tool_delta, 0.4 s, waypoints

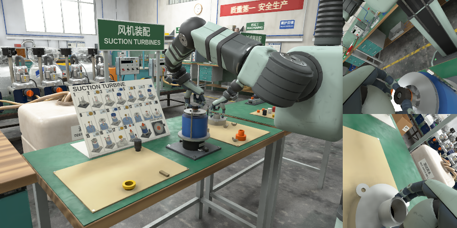R 265 374 1378, 0 100 1, -95 0 31, 49, tips 13 8 105, 20 70 105, 5 70 105, -8 33 55. L 101 244 1007, 0 100 0, -98 0 22, 9, tips 16 -24 91, 14 -55 92, 6 -37 53, -8 -35 47. Base. Camera 416, 0 26 97, 100 -1 0

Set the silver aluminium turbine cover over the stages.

R500500500500500500501t500500500i500500500m500501500r500500500 L500498500500501600491t502476484i505524483m500499499r500499499 B500500500
